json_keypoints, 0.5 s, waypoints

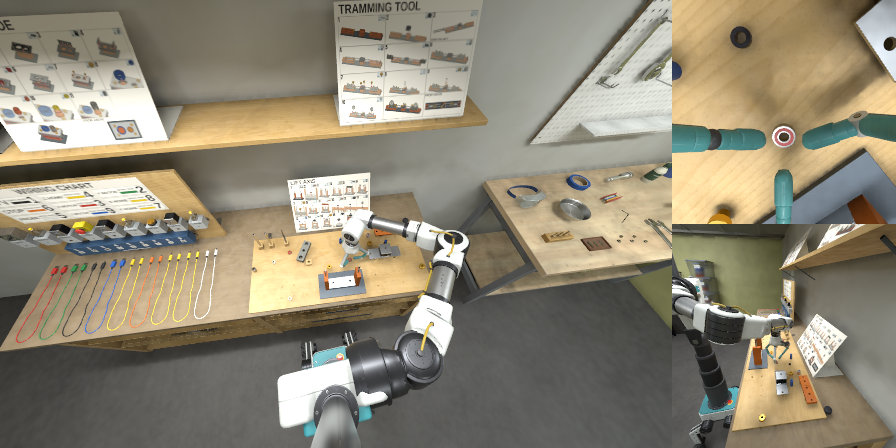R 490 -186 18, -1 0 -100, -97 -26 1, 33, tips 0 -23 168, 20 12 167, -20 11 167. Base. Camera 50 -23 1088, 53 -11 -84, -21 -98 0
{"arm": {"points": [490.9, -186.0, 137.5, 515.4, -179.4, 17.3, 464.7, -192.9, 17.7], "thumb": [0.0, -22.7, 167.6], "index": [19.6, 11.6, 167.1], "middle": [-19.6, 10.9, 167.3]}, "base": [0.0, 0.0, 0.000]}

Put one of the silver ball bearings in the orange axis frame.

{"arm": {"points": [490.8, -186.0, 112.0, 515.9, -179.2, -8.1, 464.8, -192.7, -7.9], "thumb": [0.0, -22.3, 167.4], "index": [19.7, 11.0, 167.4], "middle": [-19.7, 11.0, 167.3]}}
